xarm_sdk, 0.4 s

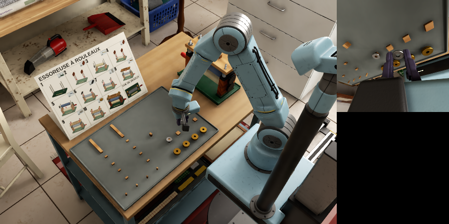R 393 147 67, 0 0 -100, -35 -94 0, 21. Base. Camera -168 756 1168, 45 -43 -78, -69 -72 0
arm.set_servo_cartesian([392.9, 146.7, 67.4, -179.8, -0.2, -20.7])
arm.set_gripper_position(250)
base.move(0.0, 0.0, 0.0)

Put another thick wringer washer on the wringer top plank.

arm.set_servo_cartesian([397.8, 66.8, 128.4, -179.9, -0.2, -15.1])
arm.set_gripper_position(0)
